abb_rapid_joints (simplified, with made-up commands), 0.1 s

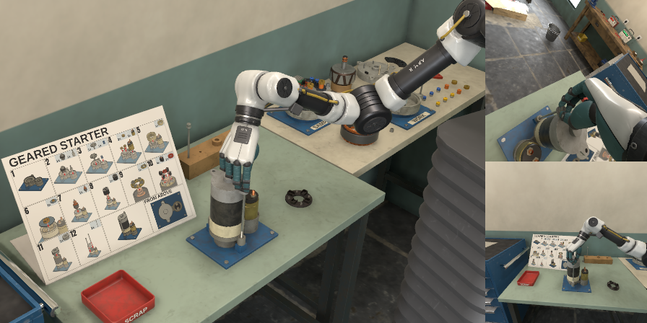R joints 26 25 93 50 -90 -36, 524 -307 205, -1 0 -100, 72 69 -1, 1, tips 14 39 124, 24 58 126, 6 52 124, -10 41 63, -21 40 58. Torso joints 449. Base. Camera 1197 760 1107, -44 -71 -56, -86 50 5
MoveAbsJ [25.6,25.5,93.1,49.7,-89.6,-36.5], v10, fine, tool0;
g_MoveTo 0.6;
Set_thumb [13.6,39.3,123.8];
Set_index [24.0,58.2,125.7];
Set_middle [5.9,51.6,123.6];
Set_ring [-10.3,40.6,63.4];
Set_little [-21.3,39.6,57.8];
Set_torso [448.9];
Set_base [0.0,0.0,0.0];

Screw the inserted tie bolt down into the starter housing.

MoveAbsJ [19.6,20.2,101.8,29.4,-84.2,-11.3], v1000, fine, tool0;
g_MoveTo 0.2;
Set_thumb [16.8,52.8,118.3];
Set_index [22.0,48.2,121.7];
Set_middle [5.9,46.9,121.0];
Set_ring [-10.3,40.6,60.4];
Set_little [-20.7,39.8,56.5];
Set_base [-0.2,-0.1,0.0];
